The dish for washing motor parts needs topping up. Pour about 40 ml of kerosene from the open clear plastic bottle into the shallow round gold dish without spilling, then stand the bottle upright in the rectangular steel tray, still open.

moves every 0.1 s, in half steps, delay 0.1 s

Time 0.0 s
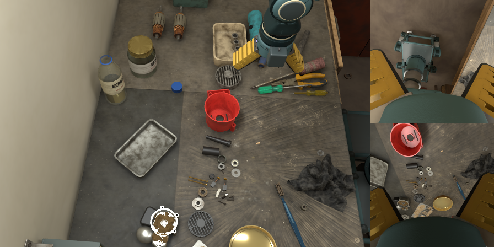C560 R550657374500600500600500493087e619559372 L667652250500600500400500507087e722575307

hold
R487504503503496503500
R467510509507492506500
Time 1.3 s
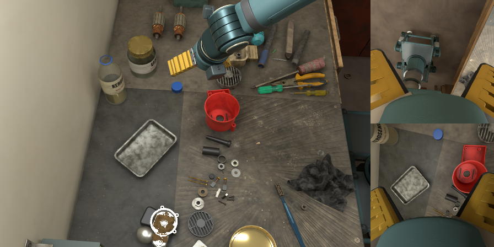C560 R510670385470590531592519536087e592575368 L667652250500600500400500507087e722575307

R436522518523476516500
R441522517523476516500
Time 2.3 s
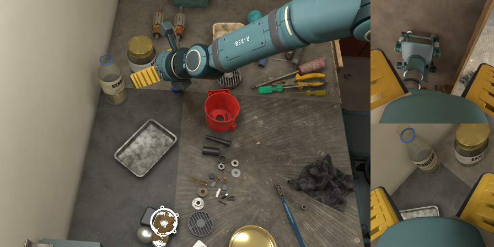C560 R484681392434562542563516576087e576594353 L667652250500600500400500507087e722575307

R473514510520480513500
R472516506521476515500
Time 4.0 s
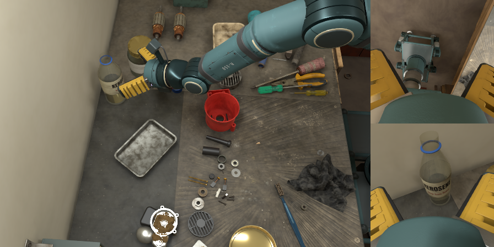C560 R468693398412534533535500594087e564615366 L667652250500600500400500507087e722575307

R446544522
R453538518
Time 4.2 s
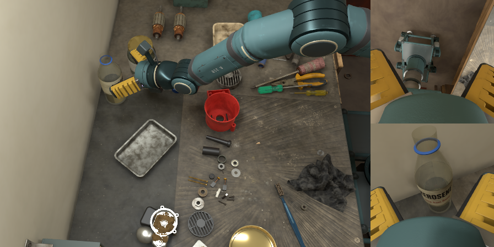C560 R462698401412534533535500594087e561624367 L667652250500600500400500507087e722575307

R459532515
R469522511
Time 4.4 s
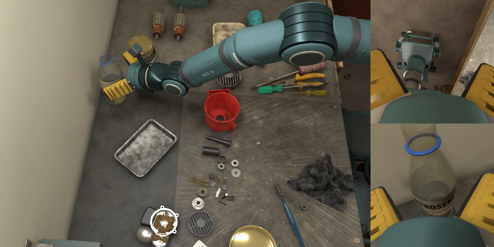C560 R457702403412534532535500594087e560631369 L667652250500600500400500507087e722575307

R480516508
R489508504
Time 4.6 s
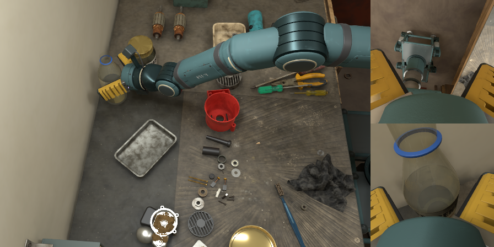C560 R453704404412534532535500594087e559635370 L667652250500600500400500507087e722575307

hold
R500500500
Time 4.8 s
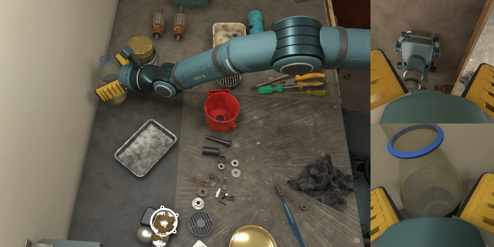C560 R453705404412534532535500594087e559636370 L667652250500600500400500507087e722575307

R502500500500500500470
R500500500
hold
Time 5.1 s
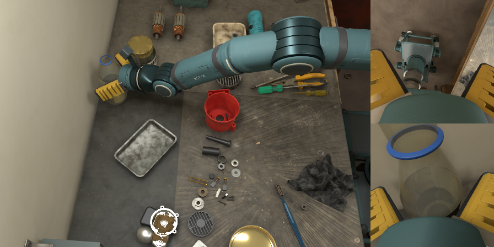C560 R453705404412534532535500594087e559636370 L667652250500600500400500507087e722575307

hold
hold
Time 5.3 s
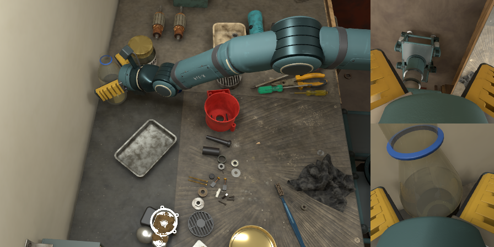C560 R453705404412534532535500594086e559636370 L667652250500600500400500507087e722575307

hold
hold
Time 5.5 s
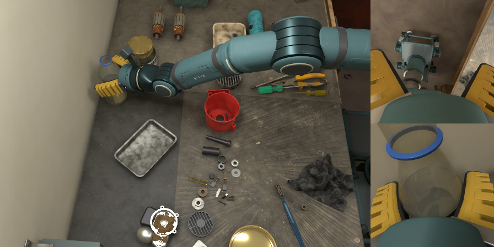C560 R453705404412534532535500594060e559636370 L667652250500600500400500507087e722575307

hold
hold
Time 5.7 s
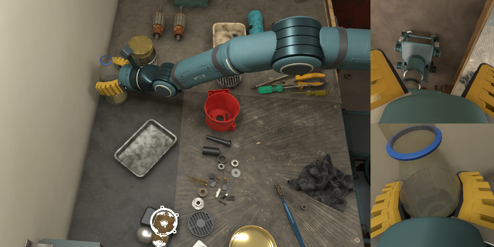C560 R453705404412534532535500594059e559636370 L667652250500600500400500507087e722575307

R500500500500500500492
hold
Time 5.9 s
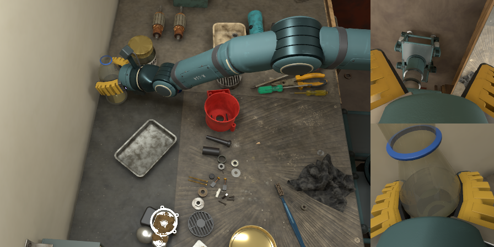C560 R453705404412534533535500594059e559636370 L667652250500600500400500507087e722575307

hold
hold
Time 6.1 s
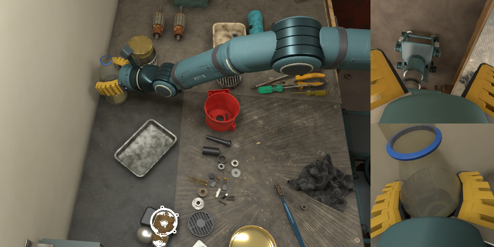C560 R453705404412534533535500594058e559636370 L667652250500600500400500507087e722575307

hold
hold
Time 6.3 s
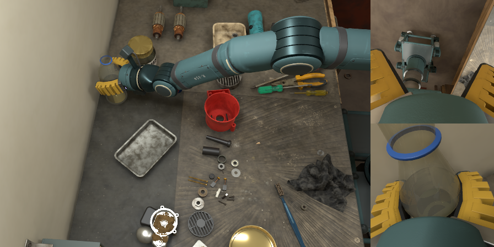C560 R453705404412534533535500594058e559636370 L667652250500600500400500507087e722575307

hold
R500482500500500500504
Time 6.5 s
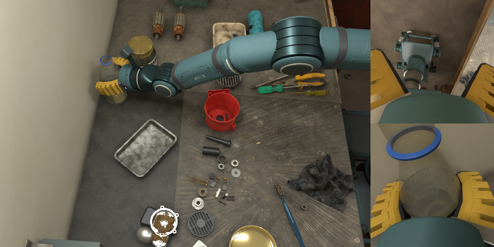C560 R453705404412534533535500594058e559636370 L667652250500600500400500507087e722575307

R500464500
R500444500
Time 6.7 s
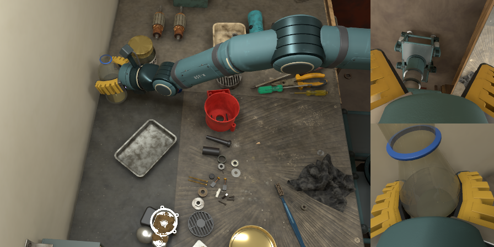C560 R453701404412534533535500594058e560633370 L666652250500600500400500507087e722575307

R500436500
R500436500
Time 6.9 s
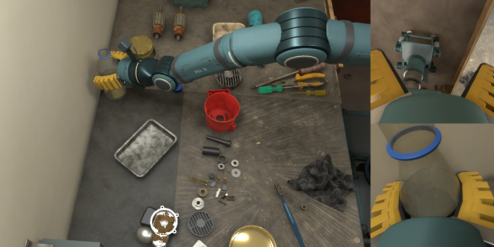C560 R453694404412534533535500594058e561627369 L667652250500600500400500507087e722575307

R500448498
R500468498
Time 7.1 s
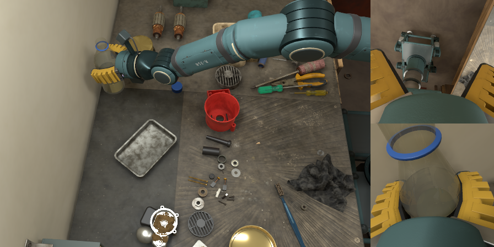C560 R453689404412534533535500594058e562623369 L667652250500600500400500507087e722575307

hold
R500500502
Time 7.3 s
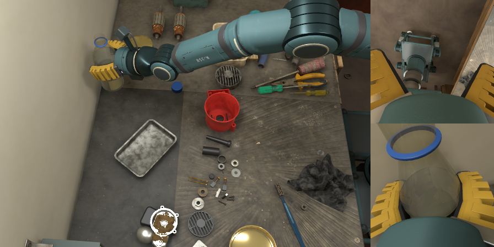C560 R453687404412534533535500594058e562622369 L667652250500600500400500507087e722575307

hold
hold
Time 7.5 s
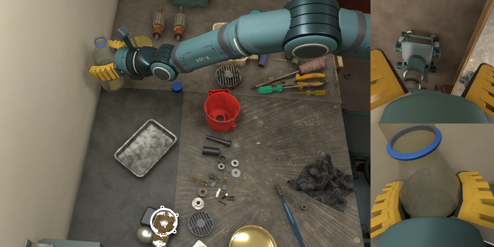C560 R453688404412534533535500594058e562622369 L667652250500600500400500507087e722575307

hold
R502496499502498499500
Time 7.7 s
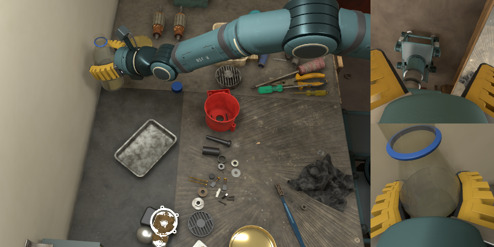C560 R453687404412534533535500594058e562622369 L667652250500600500400500507087e722575307

R505494495507498497500
R513490487512496494500
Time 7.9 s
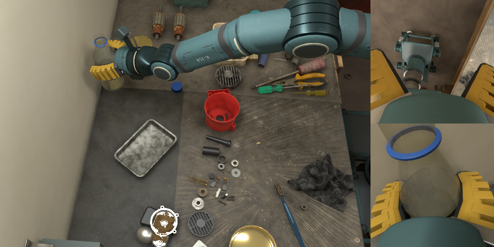C560 R453687404412534532534497594058e562621368 L667652250500600500400500507087e722575307

R523488479517496490500
R537486465521494488500
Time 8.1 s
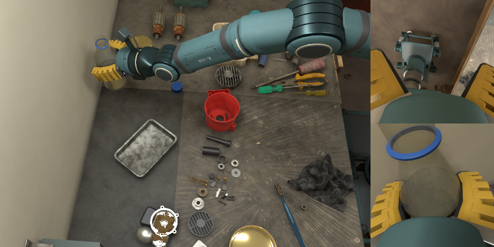C560 R456686401412535533532490594058e563618365 L667652250500600500400500507087e722575307

R552486453526492487500
R565488441527492488500
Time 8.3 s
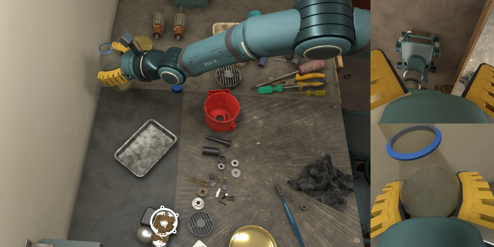C560 R461684397413536534528480594058e565613360 L667652250500600500400500507087e722575307

R575490433527492488500
R580494428526492487500
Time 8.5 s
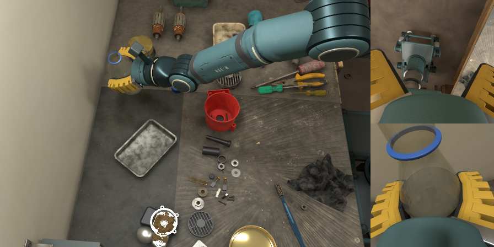C560 R469683390413536535524470592058e569607354 L667652250500600500400500507087e722575307

R581496426523494489500
R583500425523494491500
